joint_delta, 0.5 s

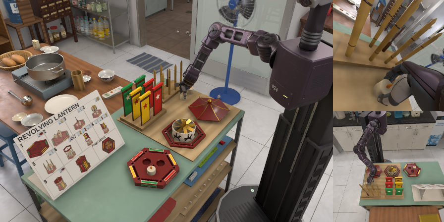R joints 62 82 -123 85 43 -51 142, 245 -583 41, 0 1 -100, -18 -98 -1, 32, tips 12 13 105, 20 57 106, 5 58 106, -9 34 55, -18 33 50. Torso joints 782. Base. Camera 894 700 1049, -30 -72 -62, -92 39 0

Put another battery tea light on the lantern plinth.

R512512509526495478490483t501518496i499492498m499492496r500500497l501500497 B500500500
